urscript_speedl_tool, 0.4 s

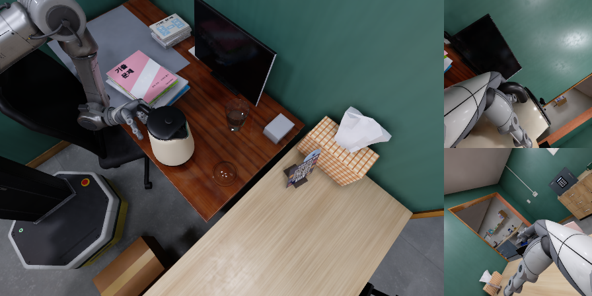R -442 405 -401, 66 5 75, 75 -11 -65, 104, tips 9 -10 133, 25 112 135, 7 113 135, -11 113 131. L -218 588 345, 78 -10 -62, -61 7 -79, 39, tips 9 10 133, 23 -47 73, 7 -43 68, -12 -41 62. Camera 780, 1 92 39, 100 -1 0

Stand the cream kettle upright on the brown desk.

speedl(in_tool([0.000, 0.000, 0.000, 0.00, 0.00, 0.00]), a=5) # right
rq_move(0) # right
set_thumb([0.000, 0.000, 0.000]) # right
set_index([0.000, 0.000, 0.000]) # right
set_middle([0.000, 0.000, 0.000]) # right
set_ring([0.000, 0.000, 0.000]) # right
speedl(in_tool([-0.002, -0.003, 0.003, 0.00, 0.00, 0.00]), a=5) # left
rq_move(159) # left
set_thumb([0.000, 0.000, 0.000]) # left
set_index([0.002, 0.013, -0.011]) # left
set_middle([-0.004, 0.001, 0.012]) # left
set_ring([0.005, 0.003, 0.005]) # left
